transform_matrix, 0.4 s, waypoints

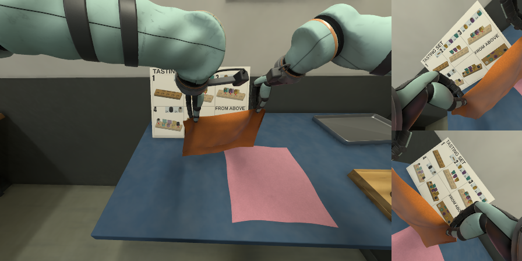R 649 -148 208, -1 0 -100, 95 30 -1, 0, tips 16 30 105, 17 42 103, 4 41 101. L 590 36 209, 0 0 -100, -96 -30 0, 0, tips 15 -30 105, 18 -42 103, 4 -41 101. Base. Camera 264 10 411, 79 6 -61, 6 -100 -2
right matrix: -0.301 0.954 -0.005 0.649 0.954 0.301 -0.002 -0.148 0.000 -0.006 -1.000 0.208; gripper: 0.000; thumb: 0.016 0.030 0.105; index: 0.017 0.042 0.103; middle: 0.004 0.041 0.101
left matrix: 0.296 -0.955 0.003 0.590 -0.955 -0.296 -0.004 0.036 0.004 -0.002 -1.000 0.209; gripper: 0.000; thumb: 0.015 -0.030 0.105; index: 0.018 -0.042 0.103; middle: 0.004 -0.041 0.101
base: 0.000 0.000 0.000

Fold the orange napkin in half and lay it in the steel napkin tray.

right matrix: -0.301 0.954 -0.006 0.649 0.954 0.301 0.003 -0.150 0.004 -0.005 -1.000 0.208; thumb: 0.017 0.037 0.103; index: 0.017 0.041 0.102
left matrix: 0.296 -0.955 0.003 0.591 -0.955 -0.296 -0.002 0.034 0.003 -0.002 -1.000 0.209; thumb: 0.016 -0.037 0.103; index: 0.017 -0.040 0.102
base: 0.035 -0.078 -0.041
